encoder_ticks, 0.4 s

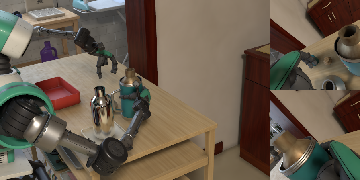R joints 58 22 -59 77 107 -20 24, 601 116 115, -16 97 -21, 99 16 1, 96, tips 16 -10 123, 22 106 124, 5 101 127, -12 101 123, -28 99 105. L joints 129 60 -113 115 69 -73 73, 544 233 187, 0 0 -100, -97 -26 0, 64, tips 15 -7 124, 23 -86 125, 6 -86 125, -10 -39 65, -21 -39 59. Torso joints 208. Base. Camera -106 -1211 834, 43 79 -42, 86 -50 -6
2711,2296,1371,2929,3267,1816,2326,96,16,-10,123,22,106,124,5,101,127,-12,101,123,-28,99,105,3515,2727,759,3351,2834,1217,2876,64,15,-7,124,23,-86,125,6,-86,125,-10,-39,65,-21,-39,59,208,0,0,2048

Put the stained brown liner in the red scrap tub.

2715,2298,1366,2929,3263,1817,2333,84,12,19,125,21,79,129,5,88,127,-12,94,123,-28,100,105,3547,2566,819,3209,2944,1182,2829,51,15,-18,124,23,-81,125,6,-81,125,-10,-40,66,-21,-39,59,206,0,0,2048
